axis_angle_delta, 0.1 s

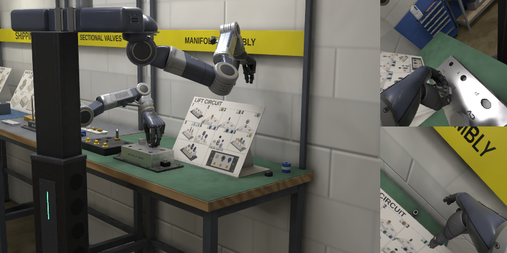R 604 -330 351, 0 0 -100, 100 -9 0, 96, tips 15 -12 123, 24 105 124, 6 106 125, -10 40 66, -21 39 60. L 417 -1 82, 1 0 -100, 40 92 1, 27, tips 15 -26 125, 24 -68 125, 6 -67 125, -10 -43 57, -22 -41 52. Base. Camera -1381 -1355 571, 83 53 -18, 54 -84 0

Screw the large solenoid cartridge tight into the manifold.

right position: 0.0 0.0 0.0; rotation: 0.62 0.79 0.01 0.1; thumb: 0.0 0.0 0.0; index: 0.0 0.0 0.0; middle: 0.0 0.0 0.0; ring: 0.0 0.0 0.0; little: 0.0 0.0 0.0
left position: 0.0 0.0 0.0; rotation: -0.01 0.02 -1.00 27.5; gripper: 1.2; thumb: -0.1 -0.7 -0.1; index: -0.1 0.3 -0.1; middle: 0.0 0.2 -0.1; ring: 0.0 0.0 0.0; little: 0.1 0.0 0.1
base: 0.0 0.0 0.0
